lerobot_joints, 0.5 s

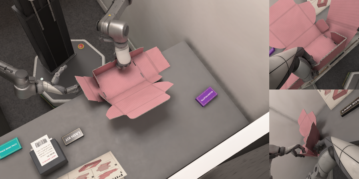R joints -22 32 -10 117 97 -44 27, 371 -169 933, -7 100 -5, 94 5 -35, 86, tips 10 -1 134, 25 102 135, 6 102 135, -11 103 131. L joints 23 24 -57 113 20 -87 46, 465 47 885, -30 9 -95, -88 37 31, 0, tips 17 -41 133, 24 -56 134, 6 -55 133, -12 -51 128. Torso joints 893. Base. Camera 951 -451 2170, -23 32 -92, 74 68 5
{"right_j1.pos": -21.9, "right_j2.pos": 31.6, "right_j3.pos": -9.9, "right_j4.pos": 116.9, "right_j5.pos": 97.3, "right_j6.pos": -44.4, "right_j7.pos": 26.9, "right_grip.pos": 83, "right_thumb_x.pos": 10.2, "right_thumb_y.pos": -0.6, "right_thumb_z.pos": 134.1, "right_index_x.pos": 24.6, "right_index_y.pos": 101.7, "right_index_z.pos": 135.4, "right_middle_x.pos": 6.5, "right_middle_y.pos": 102.2, "right_middle_z.pos": 135.4, "right_ring_x.pos": -11.3, "right_ring_y.pos": 102.9, "right_ring_z.pos": 131.3, "left_j1.pos": 22.8, "left_j2.pos": 24.0, "left_j3.pos": -56.8, "left_j4.pos": 112.8, "left_j5.pos": 20.1, "left_j6.pos": -87.5, "left_j7.pos": 46.2, "left_grip.pos": 0, "left_thumb_x.pos": 17.1, "left_thumb_y.pos": -41.0, "left_thumb_z.pos": 133.1, "left_index_x.pos": 24.4, "left_index_y.pos": -56.0, "left_index_z.pos": 134.1, "left_middle_x.pos": 5.8, "left_middle_y.pos": -55.1, "left_middle_z.pos": 132.6, "left_ring_x.pos": -12.0, "left_ring_y.pos": -50.9, "left_ring_z.pos": 128.2, "t1.pos": 892.8, "forward.pos": 0.0, "left.pos": 0.0, "turn_left.pos": 0.0}

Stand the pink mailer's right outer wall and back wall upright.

{"right_j1.pos": -11.2, "right_j2.pos": 35.3, "right_j3.pos": -18.1, "right_j4.pos": 120.4, "right_j5.pos": 75.4, "right_j6.pos": -46.6, "right_j7.pos": 49.8, "right_grip.pos": 83, "right_thumb_x.pos": 10.7, "right_thumb_y.pos": 0.3, "right_thumb_z.pos": 134.2, "right_index_x.pos": 25.1, "right_index_y.pos": 105.3, "right_index_z.pos": 134.9, "right_middle_x.pos": 6.5, "right_middle_y.pos": 101.8, "right_middle_z.pos": 135.4, "right_ring_x.pos": -11.3, "right_ring_y.pos": 103.1, "right_ring_z.pos": 131.3, "left_j1.pos": 22.9, "left_j2.pos": 23.9, "left_j3.pos": -56.8, "left_j4.pos": 112.6, "left_j5.pos": 20.4, "left_j6.pos": -87.7, "left_j7.pos": 46.2, "left_grip.pos": 0, "left_thumb_x.pos": 10.1, "left_thumb_y.pos": -72.1, "left_thumb_z.pos": 118.1, "left_index_x.pos": 21.7, "left_index_y.pos": -42.3, "left_index_z.pos": 127.5, "left_middle_x.pos": 5.8, "left_middle_y.pos": -49.6, "left_middle_z.pos": 130.5, "left_ring_x.pos": -11.6, "left_ring_y.pos": -47.1, "left_ring_z.pos": 126.4, "t1.pos": 893.7, "forward.pos": -0.1, "left.pos": 0.0, "turn_left.pos": 0.0}
